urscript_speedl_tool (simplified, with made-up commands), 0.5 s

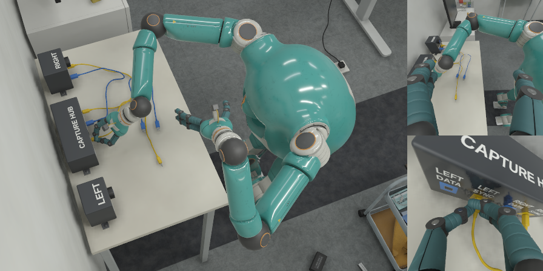R -328 1576 842, -70 70 -13, -54 -40 75, 0, tips 0 -8 143, 12 -3 141, -12 14 147. L 38 1238 760, -33 47 82, 94 7 33, 126, tips 0 75 145, 12 -74 147, -12 -74 147. Base. Camera 1621, 3 88 48, 100 -3 0

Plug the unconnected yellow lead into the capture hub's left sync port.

right: speedl(in_tool([0.003, 0.013, -0.023, 0.00, 0.00, 0.00]), a=5)
right: rq_move(204)
right: set_thumb([0.000, -0.035, 0.005])
right: set_index([0.000, 0.043, 0.009])
right: set_middle([0.000, 0.014, -0.002])
left: speedl(in_tool([0.000, 0.000, 0.000, 0.00, 0.00, 0.00]), a=5)
left: rq_move(0)
left: set_thumb([0.000, 0.000, 0.000])
left: set_index([0.000, 0.000, 0.000])
left: set_middle([0.000, 0.000, 0.000])
set_base([0.000, 0.000, 0.000])
